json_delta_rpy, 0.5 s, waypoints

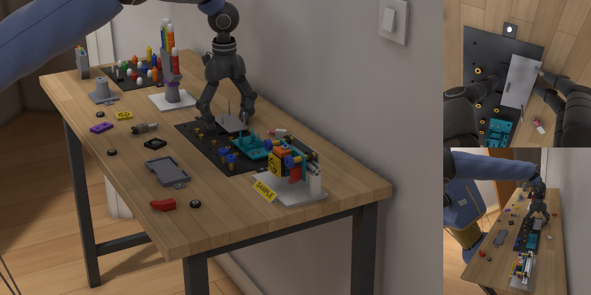R 792 37 24, -2 -1 -100, 92 39 -2, 80, tips 0 -48 176, 15 63 178, -15 46 177. Base. Camera 449 -1667 759, 17 89 -42, 98 -21 -5

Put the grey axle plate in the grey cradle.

{"arm": {"position": {"x": -0.1, "y": 0.2, "z": 0.4}, "rotation": {"roll": 0.2, "pitch": -0.3, "yaw": 0.0}, "grip": 0.44, "thumb": {"thumb_x": 0.0, "thumb_y": 9.9, "thumb_z": 0.1}, "index": {"index_x": 0.0, "index_y": 0.7, "index_z": -0.2}, "middle": {"middle_x": 0.0, "middle_y": -7.0, "middle_z": 0.0}}, "base": {"forward": -0.1, "left": 0.1, "turn_left": 0.0}}
